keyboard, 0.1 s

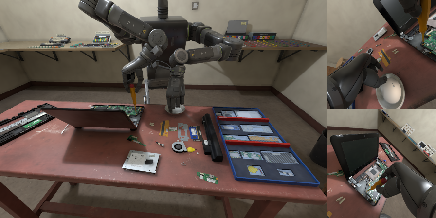R -138 262 563, -10 99 -8, -98 -11 -18, 8, tips 15 29 124, 15 60 126, 7 45 63, -10 43 56, -22 41 51. L 29 356 559, 0 100 0, 19 0 98, 9, tips 15 -30 125, 15 -64 126, 6 -43 75, -10 -40 66, -21 -39 60. Base. Camera 399, -1 54 84, 100 2 0

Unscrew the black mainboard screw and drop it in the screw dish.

R> f1 q11 x8
